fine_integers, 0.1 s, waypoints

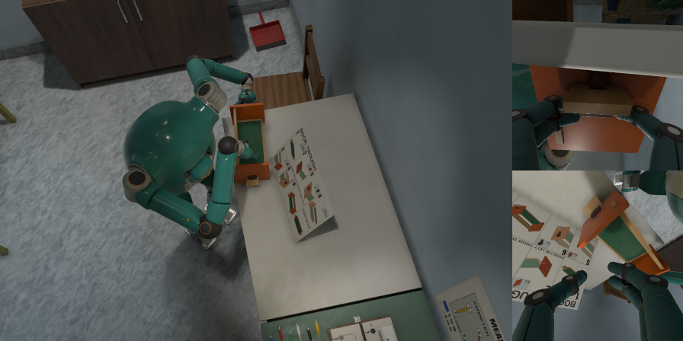R 298 160 289, -1 46 -89, -100 0 1, 29, tips 0 -24 145, 12 22 146, -12 23 147. L 76 395 62, 66 -74 11, 75 66 -1, 43, tips 0 30 131, 12 -30 130, -12 -31 131. Base. Camera 885 -412 1827, -30 30 -90, 79 62 -6
29774,16045,28930,-19551,19581,4831,2933,0,-2366,14492,1151,2240,14618,-1152,2313,14691,7584,39537,6152,6095,13706,-6905,4268,0,2956,13051,1151,-2986,13027,-1151,-3058,13141,0,0,0

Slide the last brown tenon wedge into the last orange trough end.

29773,16042,28932,-19531,19519,4736,2912,0,-2377,14490,1152,2251,14612,-1152,2302,14697,7581,39513,6205,6052,13592,-6928,4655,0,3138,12994,1152,-3203,13040,-1152,-3118,13136,13,1,-11
